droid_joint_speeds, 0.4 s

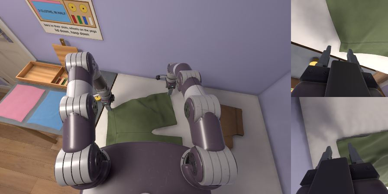R joints -2 77 18 37 0 48 86, 595 -168 832, -1 0 -100, -99 -12 1, 54. L joints 8 73 -6 99 -1 15 -95, 470 246 824, -1 0 -100, -100 -3 1, 54. Torso joints 803. Base. Head 0 58. Camera 14 1 1665, 53 0 -85, 0 -100 0

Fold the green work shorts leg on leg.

[-0.03, 0.20, -0.11, -0.15, 0.00, 0.06, 0.03, 0.43, 0.00, 0.06, 0.01, -0.05, 0.00, -0.02, 0.00, 0.43, 0.000, 0.000, 0.000, 0.000, 0.00, 0.00]
